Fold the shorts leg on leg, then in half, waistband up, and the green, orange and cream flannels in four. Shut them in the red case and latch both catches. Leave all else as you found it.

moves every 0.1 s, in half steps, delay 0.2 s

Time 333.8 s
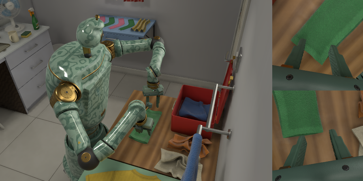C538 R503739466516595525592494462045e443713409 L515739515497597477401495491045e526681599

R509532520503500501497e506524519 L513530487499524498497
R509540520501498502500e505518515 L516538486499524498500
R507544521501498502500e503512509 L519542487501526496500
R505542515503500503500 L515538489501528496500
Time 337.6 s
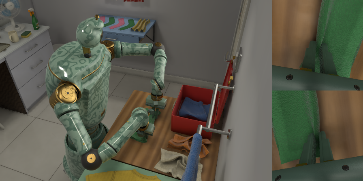C538 R503757475512595528593499464008e443722415 L518756511492598481407500536009e526688592

R485466505 L485464505
R481458506 L480458509
R481452506 L478452509
R479450507 L478450509
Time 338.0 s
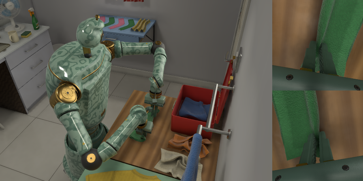C538 R501752476512595528593499464008e444720414 L516751512493598480407500536009e527685594

R477450508 L478450509
R477454508e510486499 L477454508
R480458509 L480458509
R480462509 L480462509
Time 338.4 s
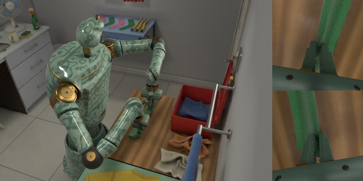C538 R497742478512595528593499463008e446715412 L511740514493598480407500536009e526679596

R479464507 L478464509
R477464508 L475464508
R475464508 L475464508
R479468507 L480466509
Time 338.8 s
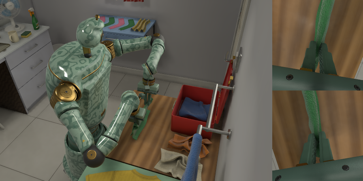C538 R492733480512595528593499463008e448712411 L506731515493598480407500536009e526674597

R482472508 L482470508
R485478507 L485478507e497482503
R491486503 L489486504e497486499
R494494502 Le500496500
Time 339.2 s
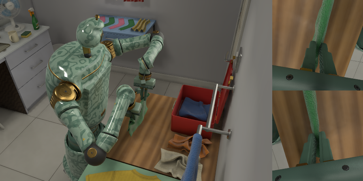C538 R488726482512595529593499463008e450709411 L502724517493598481407500536009e525670598

L498498501
hold
hold
hold
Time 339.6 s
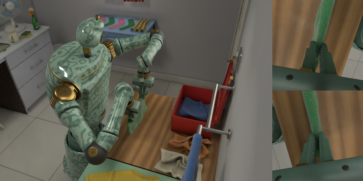C538 R487724482512595529593500463008e451708411 L500722518492598481407500536009e525669598

hold
hold
hold
hold
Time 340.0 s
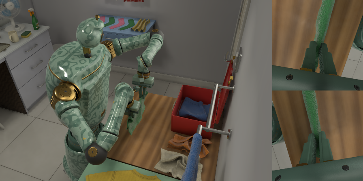C538 R487724482512595529593500464008e451708411 L500722518492598481407500536009e525669598

hold
hold
hold
hold
